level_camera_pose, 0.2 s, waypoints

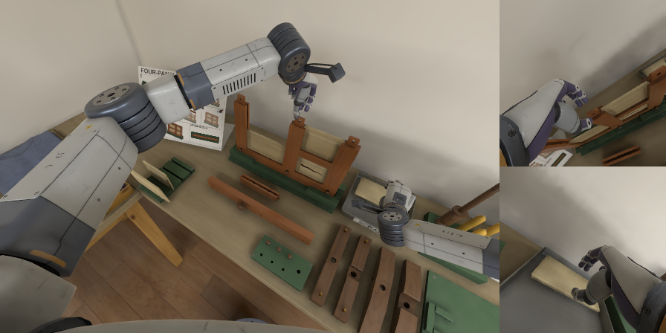R 479 639 402, 32 84 45, 48 -55 69, 45, tips 15 16 124, 23 76 125, 6 75 125, -10 41 66, -21 39 60. L 148 368 520, 1 100 0, -57 1 -82, 30, tips 15 -24 125, 24 -69 125, 6 -70 125, -10 -40 66, -22 -39 59. Base. Head 4 50. Camera 697, 0 77 64, 100 0 0
R620660351532584545548445569045t500500500i500500500m500500500r500500500l500500500 L537592380501600500443501418030t500500500i500500500m500500500r500500500l500500500 B500500500 E500500

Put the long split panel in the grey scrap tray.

R618664348532584544548445569042t500502500 L548594372501600500444500417031m499500500r500500499
